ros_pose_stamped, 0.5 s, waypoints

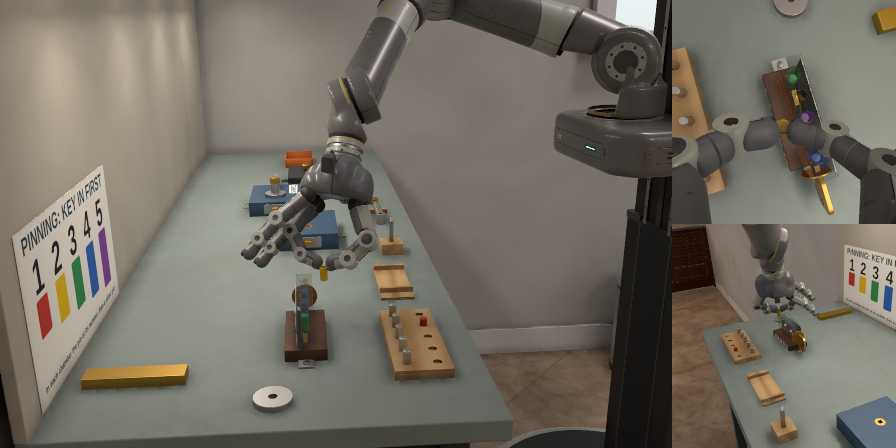R 676 255 120, 27 47 -84, 91 -42 6, 4, tips 0 -15 158, 30 111 168, 0 12 161, -30 111 167. Base. Camera 791 1256 504, -13 -95 -30, -99 14 -3
pose: {position: {x: 0.6758, y: 0.2545, z: 0.1203}, orientation: {x: -0.803, y: -0.525, z: -0.251, w: 0.127}}
gripper: {position: 0.0044}
thumb: {thumb_x: 0.0000, thumb_y: -0.0155, thumb_z: 0.1579}
index: {index_x: 0.0303, index_y: 0.1107, index_z: 0.1675}
middle: {middle_x: 0.0000, middle_y: 0.0122, middle_z: 0.1607}
ring: {ring_x: -0.0303, ring_y: 0.1112, ring_z: 0.1672}
base: {forward: 0.0000, left: 0.0000, turn_left: 0.000}

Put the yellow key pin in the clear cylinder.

pose: {position: {x: 0.7038, y: 0.2284, z: 0.1107}, orientation: {x: -0.803, y: -0.525, z: -0.252, w: 0.126}}
gripper: {position: 0.0000}
thumb: {thumb_x: 0.0000, thumb_y: -0.0139, thumb_z: 0.1572}
index: {index_x: 0.0303, index_y: 0.1103, index_z: 0.1678}
middle: {middle_x: 0.0000, middle_y: 0.0091, middle_z: 0.1593}
ring: {ring_x: -0.0303, ring_y: 0.1111, ring_z: 0.1673}
